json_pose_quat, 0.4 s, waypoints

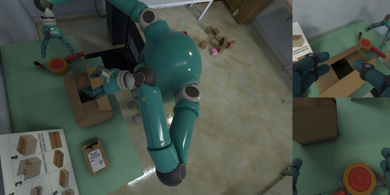R 542 -277 204, 12 59 -80, 99 -16 3, 126, tips 0 -75 145, 12 74 147, -12 74 147. L 426 54 429, 64 -45 -62, -56 -83 1, 39, tips 0 29 145, 12 -27 147, -12 -27 146. Base. Camera 416 304 931, -31 -23 -92, -90 39 21
{"right": {"position": [0.542, -0.277, 0.204], "rotation": [0.193, -0.719, -0.618, -0.252], "gripper": 0.126, "thumb": [0.000, -0.075, 0.145], "index": [0.012, 0.074, 0.147], "middle": [-0.012, 0.074, 0.147]}, "left": {"position": [0.426, 0.054, 0.429], "rotation": [0.134, 0.861, -0.263, 0.415], "gripper": 0.039, "thumb": [0.000, 0.029, 0.145], "index": [0.012, -0.027, 0.147], "middle": [-0.012, -0.027, 0.146]}, "base": [0.000, 0.000, 0.000]}

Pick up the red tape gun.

{"right": {"position": [0.580, -0.352, 0.110], "rotation": [0.167, -0.817, -0.466, -0.297], "gripper": 0.125, "thumb": [0.000, -0.076, 0.145], "index": [0.012, 0.073, 0.147], "middle": [-0.012, 0.073, 0.147]}, "left": {"rotation": [0.133, 0.861, -0.263, 0.414], "gripper": 0.041, "thumb": [0.000, 0.030, 0.146], "index": [0.012, -0.029, 0.147], "middle": [-0.012, -0.029, 0.146]}}
